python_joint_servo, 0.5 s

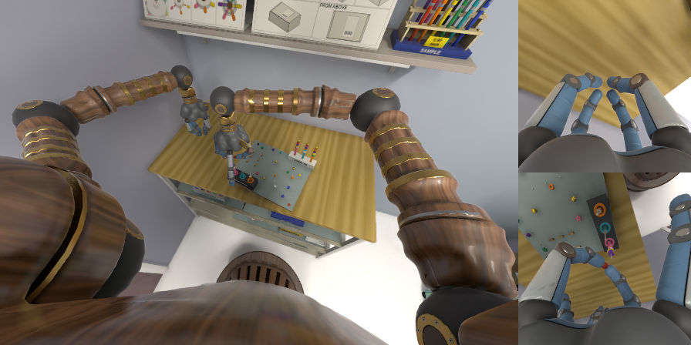R joints 1 86 -94 95 85 -86 -5, 540 210 1006, 0 -1 -100, -18 98 -1, 9, tips 0 -14 163, 132 0 168, 0 15 163, -138 0 164. L joints 61 84 -98 89 84 -82 101, 714 445 961, 0 0 -100, -32 -95 0, 19, tips 0 20 179, 20 0 179, 0 -19 179, -19 0 179. Torso joints 382. Base. Camera 106 18 1613, 53 10 -84, 19 -98 0
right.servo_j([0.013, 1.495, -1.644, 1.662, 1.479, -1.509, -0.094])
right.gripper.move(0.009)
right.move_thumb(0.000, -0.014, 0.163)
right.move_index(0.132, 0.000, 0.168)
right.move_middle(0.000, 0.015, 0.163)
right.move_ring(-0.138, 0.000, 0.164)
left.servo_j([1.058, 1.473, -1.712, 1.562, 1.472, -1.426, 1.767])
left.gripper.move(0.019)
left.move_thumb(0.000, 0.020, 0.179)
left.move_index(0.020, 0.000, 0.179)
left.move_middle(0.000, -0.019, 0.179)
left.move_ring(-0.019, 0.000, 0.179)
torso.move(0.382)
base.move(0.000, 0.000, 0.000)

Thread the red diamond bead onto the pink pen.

right.servo_j([-0.006, 1.492, -1.640, 1.665, 1.482, -1.510, -0.104])
right.gripper.move(0.000)
right.move_thumb(0.000, -0.011, 0.161)
right.move_index(0.131, 0.000, 0.169)
right.move_middle(0.000, 0.011, 0.160)
right.move_ring(-0.139, 0.000, 0.165)
left.servo_j([1.058, 1.474, -1.711, 1.562, 1.473, -1.427, 1.767])
left.move_ring(-0.020, 0.000, 0.179)
